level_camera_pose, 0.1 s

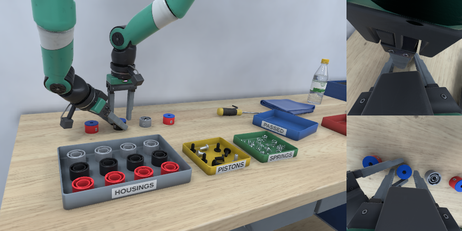R -145 291 744, -7 99 11, 82 0 57, 47. L -152 311 739, 44 69 58, 80 -1 -60, 47. Base. Camera 328, 3 34 94, 100 -7 0
R464573436493599511582500557047 L462578435544569558580499440047 B500500500

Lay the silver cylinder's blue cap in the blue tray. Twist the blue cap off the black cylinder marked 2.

hold
